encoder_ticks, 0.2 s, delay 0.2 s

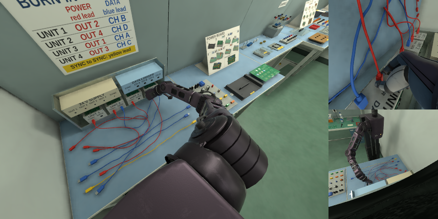R joints 22 50 -29 72 82 -36 -113, 559 -365 921, 69 -32 -65, 20 94 -26, 3, tips 13 28 104, 13 51 106, 6 38 53, -9 36 47, -19 35 43. Torso joints 814. Base. Head -45 55. Camera 102 -55 1524, 40 -40 -82, -71 -71 0
2300,2612,1722,2865,2976,1635,758,3,13,28,104,13,51,106,6,38,53,-9,36,47,-19,35,43,814,0,0,2048,1537,2675

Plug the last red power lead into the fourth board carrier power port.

2300,2612,1723,2865,2977,1635,757,16,13,20,104,13,59,106,6,37,59,-9,35,50,-19,34,45,814,0,0,2048,1538,2674
